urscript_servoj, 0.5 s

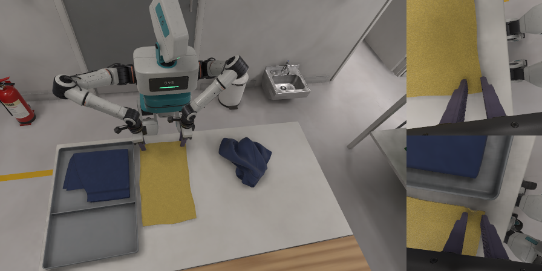R joints 126 47 -126 127 -73 64 -21, 357 -170 16, 1 11 -99, -100 0 -1, 27. L joints 135 12 -133 116 -51 44 -18, 361 43 16, 0 -10 -100, -100 0 0, 27. Torso joints 247. Base. Camera 1085 -119 1194, -53 20 -83, 21 97 11
servoj([2.1985, 0.8170, -2.2068, 2.2129, -1.2766, 1.1098, -0.3684]) # right
rq_move(202) # right
servoj([2.3562, 0.2017, -2.3247, 2.0281, -0.8977, 0.7733, -0.3207]) # left
rq_move(201) # left
set_torso([0.247])
set_base([0.000, 0.000, 0.0000])

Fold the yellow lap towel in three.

servoj([2.1892, 0.8049, -2.2081, 2.2023, -1.2727, 1.1120, -0.3700]) # right
rq_move(223) # right
servoj([2.3474, 0.2015, -2.3272, 2.0236, -0.8972, 0.7759, -0.3259]) # left
rq_move(224) # left
